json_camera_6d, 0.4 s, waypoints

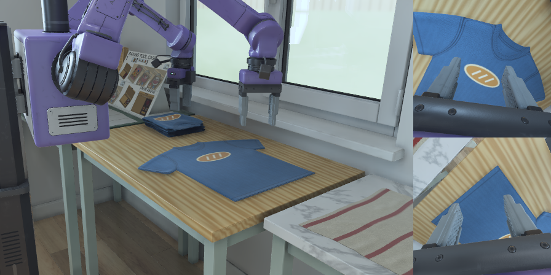R 126 -43 988, -3 96 29, -99 2 -16, 64. L -85 -108 1314, -2 95 30, 46 -25 85, 64. Base. Camera 1243, 2 -95 -30
{"right": {"position": [0.126, -0.043, 0.988], "rotation": [0.154, 0.295, -0.943, -0.988, 0.019, -0.156], "gripper": 0.064}, "left": {"position": [-0.085, -0.108, 1.314], "rotation": [-0.886, -0.157, 0.436, 0.463, -0.252, 0.850], "gripper": 0.064}, "base": [0.000, 0.000, 0.000]}

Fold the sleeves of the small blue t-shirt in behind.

{"right": {"position": [0.124, 0.100, 1.067], "rotation": [0.627, 0.246, -0.739, -0.779, 0.168, -0.604], "gripper": 0.064}, "left": {"position": [-0.112, 0.004, 1.352], "rotation": [-0.630, -0.245, 0.737, 0.776, -0.167, 0.608], "gripper": 0.064}, "base": [0.000, 0.000, -0.001]}
